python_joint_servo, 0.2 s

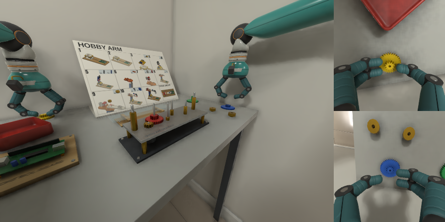R joints 80 95 -59 89 97 -81 -13, 503 -481 826, 0 -1 -100, 87 49 -1, 26, tips 0 -22 129, 12 21 130, -12 21 131. L joints 114 44 -94 49 -77 75 118, 687 211 790, 5 1 -100, 0 100 1, 26, tips 0 22 130, 12 -21 130, -12 -21 130. Torso joints 375. Base. Camera 179 -38 939, 86 -38 -34, -40 -91 0
right.servo_j([1.404, 1.651, -1.033, 1.560, 1.694, -1.422, -0.233])
right.gripper.move(0.026)
right.move_thumb(0.000, -0.022, 0.129)
right.move_index(0.012, 0.021, 0.130)
right.move_middle(-0.012, 0.021, 0.131)
left.servo_j([1.984, 0.774, -1.642, 0.848, -1.336, 1.313, 2.053])
left.gripper.move(0.026)
left.move_thumb(0.000, 0.022, 0.130)
left.move_index(0.012, -0.021, 0.130)
left.move_middle(-0.012, -0.021, 0.130)
torso.move(0.375)
base.move(0.000, 0.000, 0.000)

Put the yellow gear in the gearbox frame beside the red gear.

left.servo_j([1.976, 0.769, -1.642, 0.844, -1.338, 1.306, 2.052])
left.move_index(0.012, -0.022, 0.130)
left.move_middle(-0.012, -0.022, 0.130)
